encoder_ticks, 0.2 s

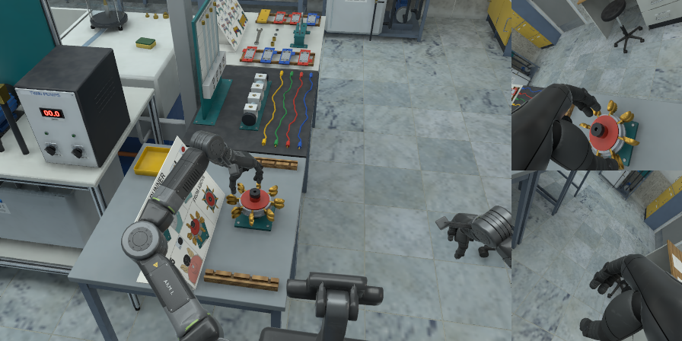R joints 139 71 -98 115 90 -87 43, 438 -322 256, 0 0 -100, 100 0 0, 43, tips 15 18 125, 23 75 126, 7 76 126, -10 40 66, -21 39 59. L joints 122 47 -93 70 115 -75 -21, 586 265 260, 2 0 -100, -69 72 -2, 70, tips 15 -4 125, 23 -89 125, 6 -89 125, -10 -41 64, -22 -40 57. Torso joints 217. Base. Camera -400 53 1210, 74 13 -66, 16 -99 -2
3632,2861,934,3353,3075,1060,2540,43,15,18,125,23,75,126,7,76,126,-10,40,66,-21,39,59,3442,2588,986,2849,3353,1195,1808,70,15,-4,125,23,-89,125,6,-89,125,-10,-41,64,-22,-40,57,217,0,0,2048

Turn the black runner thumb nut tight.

3631,2860,934,3352,3074,1060,2540,43,15,18,125,23,75,126,7,76,126,-10,40,66,-21,39,59,3456,2602,994,2872,3355,1176,1826,70,15,-4,125,23,-89,125,7,-89,125,-10,-41,66,-22,-40,57,217,0,0,2048
